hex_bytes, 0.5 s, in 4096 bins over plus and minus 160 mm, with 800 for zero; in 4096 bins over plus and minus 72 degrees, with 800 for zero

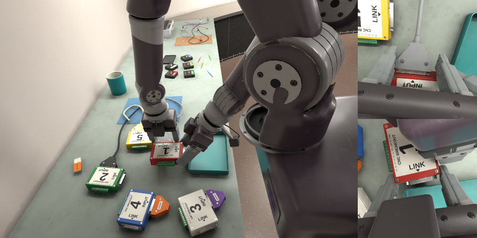R -35 494 485, -57 82 6, 11 0 99, 70. L -92 497 545, 3 98 19, 99 -1 -11, 64. Camera 555, -6 61 79, 100 10 0

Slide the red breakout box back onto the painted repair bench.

8008008008008008005E38277F2754800800800519
